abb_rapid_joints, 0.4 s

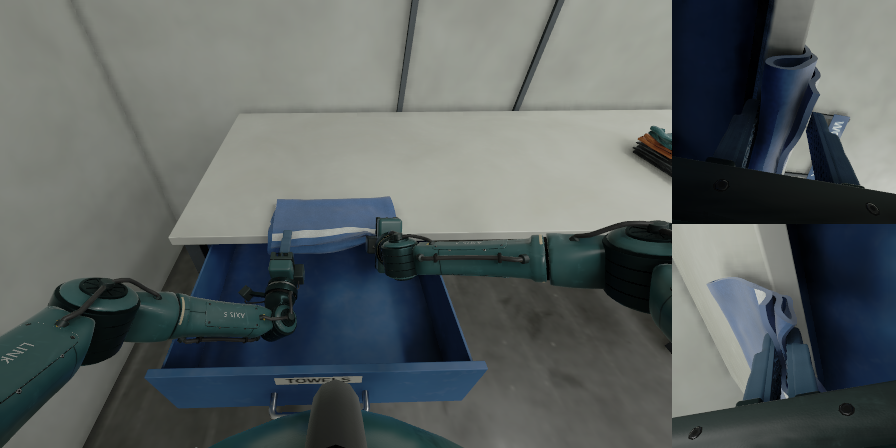R joints 73 27 -107 87 10 -56 10, 622 -106 837, 83 3 -56, -56 0 -83, 7. L joints 58 17 -117 65 -41 -74 48, 624 117 816, 100 0 9, -9 0 100, 42. Torso joints 399. Base. Head 0 42. Camera 113 0 1334, 74 0 -67, 0 -100 0
T_ROB_R: MoveAbsJ [72.7,26.6,-106.7,86.7,9.9,-55.7,9.6], vmax, fine, tool0;
T_ROB_R: g_MoveTo 7.1;
T_ROB_L: MoveAbsJ [58.3,16.6,-116.7,64.7,-41.4,-74.3,47.6], vmax, fine, tool0;
T_ROB_L: g_MoveTo 42.1;
Set_torso [398.7];
Set_base [0.0,0.0,0.0];
Set_head [0.0,41.9];

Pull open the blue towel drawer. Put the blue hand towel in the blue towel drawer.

T_ROB_R: MoveAbsJ [72.8,26.6,-106.7,86.7,10.3,-55.6,9.5], vmax, fine, tool0;
T_ROB_R: g_MoveTo 4.2;
T_ROB_L: MoveAbsJ [59.0,18.4,-116.3,69.1,-40.3,-74.8,45.3], vmax, fine, tool0;
T_ROB_L: g_MoveTo 33.1;
Set_base [0.2,0.0,0.0];
Set_head [0.0,41.8];
